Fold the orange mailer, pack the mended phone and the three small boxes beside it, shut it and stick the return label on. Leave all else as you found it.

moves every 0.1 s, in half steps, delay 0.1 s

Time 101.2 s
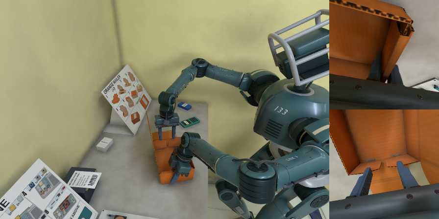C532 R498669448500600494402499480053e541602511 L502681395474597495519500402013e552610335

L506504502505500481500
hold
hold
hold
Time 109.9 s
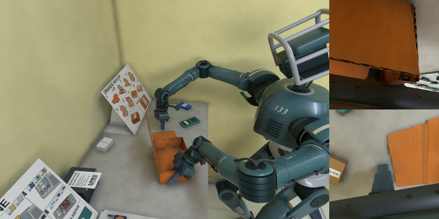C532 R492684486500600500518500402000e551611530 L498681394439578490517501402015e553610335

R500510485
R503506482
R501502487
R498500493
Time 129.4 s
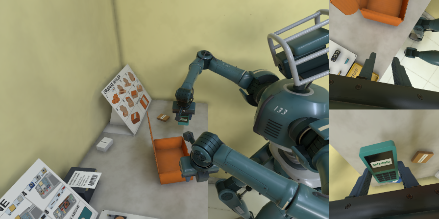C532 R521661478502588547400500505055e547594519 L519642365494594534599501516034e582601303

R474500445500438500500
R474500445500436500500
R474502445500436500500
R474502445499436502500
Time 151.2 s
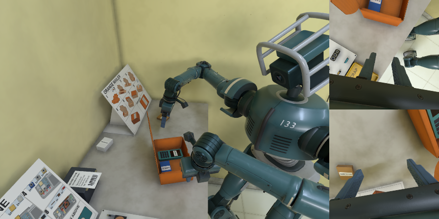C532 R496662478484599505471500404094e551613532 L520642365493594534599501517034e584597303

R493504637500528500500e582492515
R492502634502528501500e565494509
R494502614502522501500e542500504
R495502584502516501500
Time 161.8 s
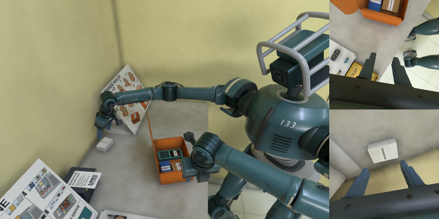C532 R418664453471595511463500407071e502620479 L520642365493594534599501517034e584596303

R496532499
R496530499
R494532500500498500500
R495542502
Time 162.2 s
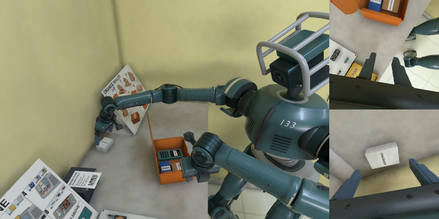C532 R417671453471595511464500407103e501623478 L520642365493594534599501517034e584596303

R496548500
R496544500
R497534501
R497520501
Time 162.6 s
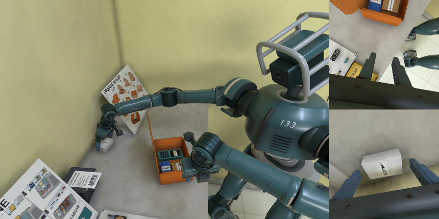C532 R416680453471595511464500407103e501626476 L520642365493594534599501517034e584596303

R500508500
hold
hold
hold
hold
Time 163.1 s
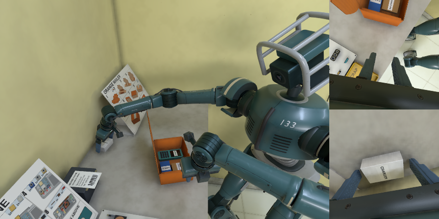C532 R416682453471595511464500407103e501627476 L520642365493594534599501517034e584596303

R500498500500500500465
hold
hold
hold
hold
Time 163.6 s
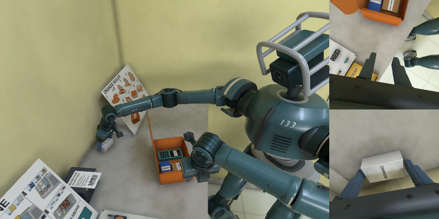C532 R416682453471595511464500407081e501627476 L520642365493594534599501517034e584596303

hold
R500502500500500500491
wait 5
R500470500
R500438500
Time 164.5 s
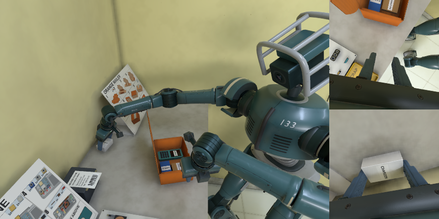C532 R416682453471595511464500407073e501627476 L520642365493594534599501517034e584596303

R503406499
R510394502501498498500
R536390512500494489500
R568396523501492481500
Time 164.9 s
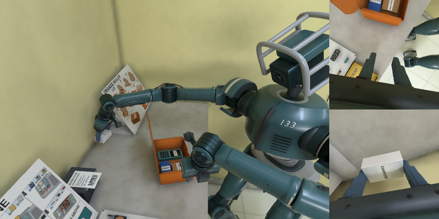C532 R417664453471595511465500406073e501620478 L520642365493594534599501517034e584596303

R587402530503490475500
R595408531502488473500
R604416530500486474500
R611426529501484477500e533464563
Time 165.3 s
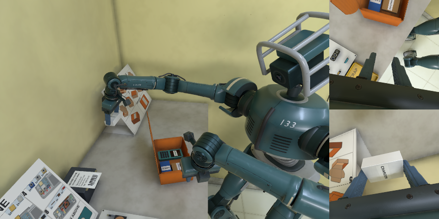C532 R434643459485598511473506404073e504612488 L520642365493594534599501517034e584596303

R621446526499482480500e547460577
R629464521498480484500e559464584
R628484518495482485500e563476579
R625496515494482487500e566492573
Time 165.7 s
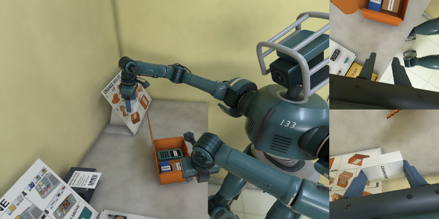C532 R459631465497599510487509401073e514605504 L520642365493594534599501517034e584597303

R607504508495484491500e553504555
R586506500496488494500e540510540
R571508494496490494500e530508527
R568508492495490496500e529510524
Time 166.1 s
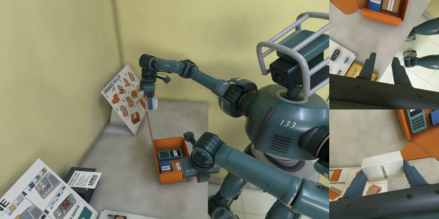C532 R482631467501600506499506400073e526605516 L520642365493594534599501517034e584597303

R565522466495488502500e519510516
R562544425494486510500e507500505
R543558397496488516500e485482488
R519562381495490519500e466458465
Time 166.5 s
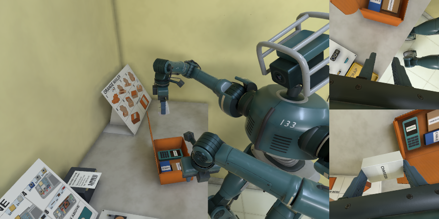C532 R495636459498600503507504400073e530607520 L520642365493594534599501517034e584597303

R504566375494492521500
R501568373493494523500
R502568374491494522500
R503564379492492520500
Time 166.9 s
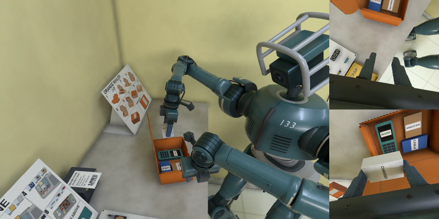C532 R498650434483599501512503401073e520596508 L520642365493594534599501517034e584597303

R503554396493494517500
R501542421495496513500
R499524452494498509500
R500510478
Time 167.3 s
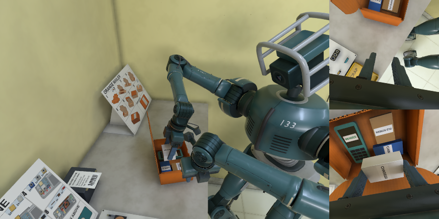C532 R499661413471596497516501401073e510589488 L520642365493594534599501517034e584597303

hold
hold
R491520501
R483542500
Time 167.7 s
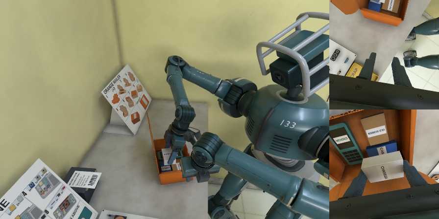C532 R499663411470595495516500401073e509589486 L520642365493594534599501517034e584597303

R486556499
R494556500
R500546500
R500530500e492522493
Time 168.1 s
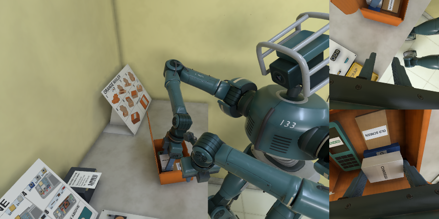C532 R496673411470595495516500401073e506594484 L520642365493594534599501517034e584597303

R500514500e496516500
hold
hold
hold
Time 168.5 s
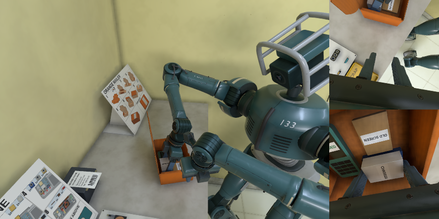C532 R496677411470595495516500401073e505597483 L520642365493594534599501517034e584597303

R500504500
R500506500
hold
R500506500500500500500
hold
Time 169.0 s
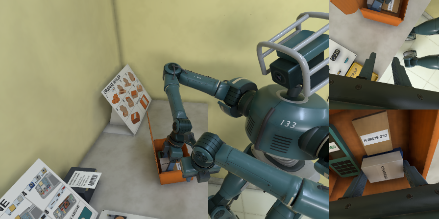C532 R496677411469595495516500401073e505597483 L520642365493594534599501517034e584597303

hold
R500500500500500500500
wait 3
R500500500500500500514
R500500500500500500511
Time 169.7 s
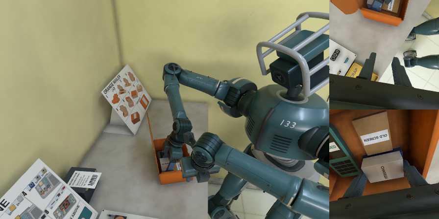C532 R496677411469595496516501401073e505597483 L520642365493594534599501517034e584597303

hold
hold
R500496500
R500486500498500499500
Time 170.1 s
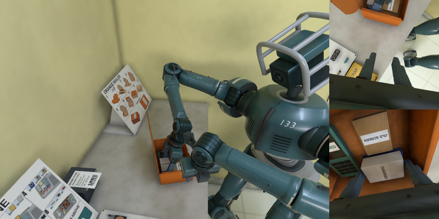C532 R496677411469595496516501401084e505597483 L520642365493594534599501517034e584597303

R504470501
R512446503
R518434503
R516436502
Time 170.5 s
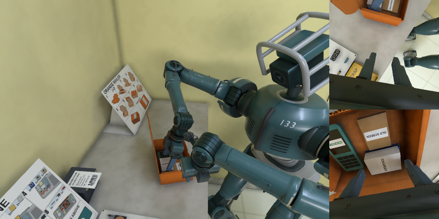C532 R498667411469595495516500401084e507594486 L520642365493594534599501517034e584597303

R513454501
R506476500
hold
hold
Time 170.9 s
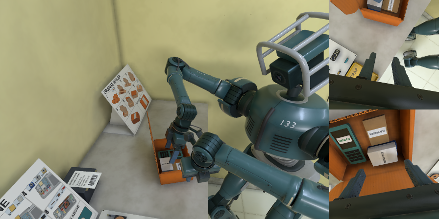C532 R500661411469595495516500401084e508591487 L520642365493594534599501517034e584597303

hold
R499500497 L501500498
R500500496 L501500496 B500500498
R499500491500498500500 L503500493500498500500 B499500495
R499500487 L504500489500496500500 B499499493
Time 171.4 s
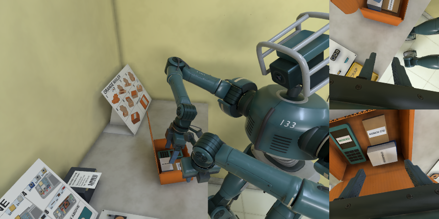C532 R500661411469595495516500401084e508591487 L520642364493594534599501517034e584597303

R498500482500496500500 L503500486500496500500 B498499492
R499500480500496500500e495490479 L503500482500496500500 B498499490
R499500476500496500500e495486479 L506500479500496500500 B498499488
R500500474500494500500 L509500478500494500500 B498499487
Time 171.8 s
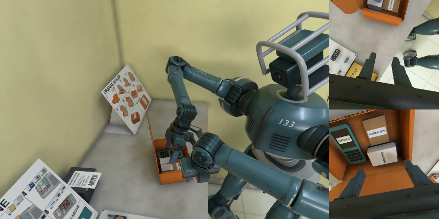C532 R500661411469595495516500401084e510590486 L520642364493594534599501517034e584597303

R498500471500494500500 L508500475500494500500 B497498485
R498500467500494500500 L509500471500494500500 B497498483
R497500464500492500500 L510500470500494500500 B497498482
R496500460500492500500 L509500467500492500500 B497498481
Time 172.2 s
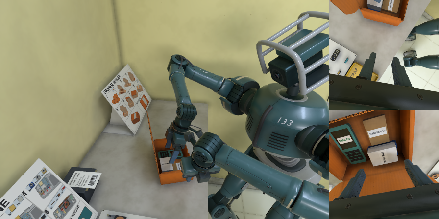C532 R500661411469595495516500401084e512588486 L520642365493594534599501517034e583597302

R499500459500492500500 L509500465500492500500 B496498480
R500500457500490500500 L512500464498490499500 B496498479
R498500456498490499500 L513500462498490499500 B496498478
R497500454498490499500 L512500459500490500500 B496498477
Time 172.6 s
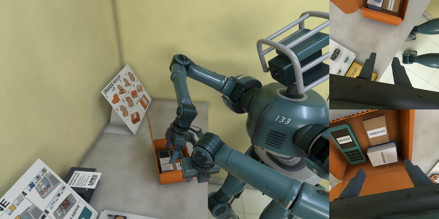C532 R500661411470595495517501401084e514588486 L520642364493594533598501518034e583598301

R497500454500490500500 L512500458500490500500 B496498476
R498500452499490502500 L514500460500492500500 B496498476
R498500450499490502500 L514500458500492500500 B496498475
R498500452500490500500 L514500458500490500500 B496497475
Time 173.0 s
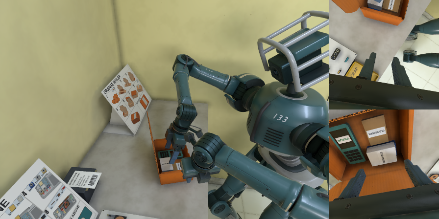C532 R500661411469595495517500401084e518588486 L520642364493594534598501517034e582599300

R498500452500490500500e493496457 L514500458500490500500e534498479 B495497475
R498500452500490500500 L512500459501490498500 B495498475
R498498452500490500500 L514500460501490498500 B496498476
R497500454500492500500 L514500458500490500500 B496498477
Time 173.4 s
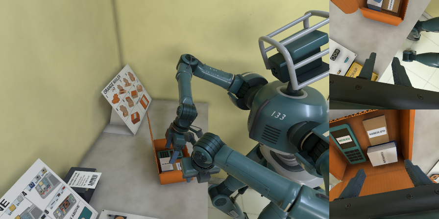C532 R500661411469595495517501401084e523588486 L520642364493594534598501517034e582599299

R496500455498492499500 L512500459498490499500 B496498477
R500500457498490499500 L512498464498492499500 B496498477
R500500457500490500500 L511500466500492500500 B496498478
R496500460499492502500 L509500465500492500500 B496498480
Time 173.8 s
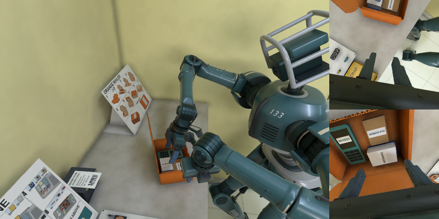C532 R500661411470595495517500401084e527589486 L520642364494594534599501517034e581600299

R498500462499492502500 L509500465500492500500 B497498481
R499500465500494500500 L509500471500494500500 B497498482
R497500469500494500500 L508500473500494500500 B497498484
R497500471500494500500 L508500475500494500500 B497498485
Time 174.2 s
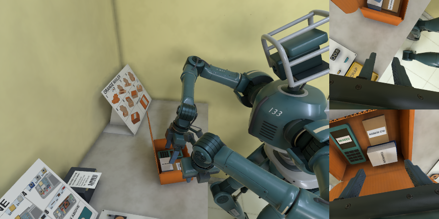C532 R500661411470595495516500401084e531590485 L520642364494594534599501517034e581602299

R500498474500494500500 L507500477500494500500 B498499487
R498500478500496500500 L505500481500496500500 B498499488
R499500480500496500500 L505500483500496500500 B499499490
R500500485 L505500487 B499499492
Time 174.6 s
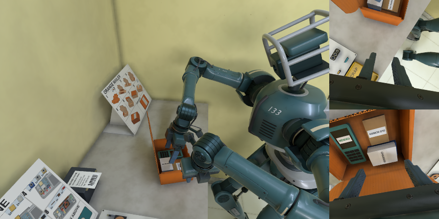C532 R500661411470595495516500401084e533591485 L520642364493594534599501517034e580603299

R500500489500498500500 L503500493500498500500 B499500495
R498502493500498500500 L502500494500498500500 B499500496
R500500496
hold
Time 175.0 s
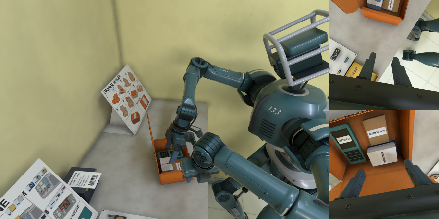C532 R500661411470595495516500401084e535592485 L520642364493594534599501517034e580603299

hold
R500498504501502498460 L497498503502500501504
R502488527499514491460 L481488516510500497500
R502476555498528484460 L462476532517500494500
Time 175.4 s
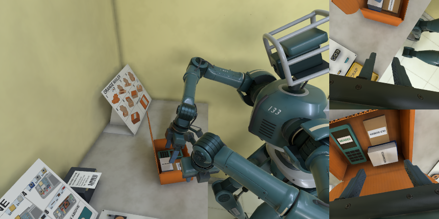C532 R500660412471596496515500401077e535592485 L519642365493593535598501517034e580603299

R504464583497540475463 L435466550526500493500
R505456603497550469500 L416462559531500493504
R506452610498556467500 L403478550526500493504
R506452610496558466500 L399498533519500497497
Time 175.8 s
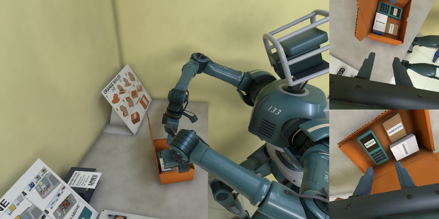C532 R501652430488599500483498401041e537590496 L505634375498585552598492516038e570603306

R501456601494556467500e524494563 L412510515
R495460588491556468500e523496552 L435512507504500500500
R489462571486556469500 L467508502
R482468557483556472500 L489504500
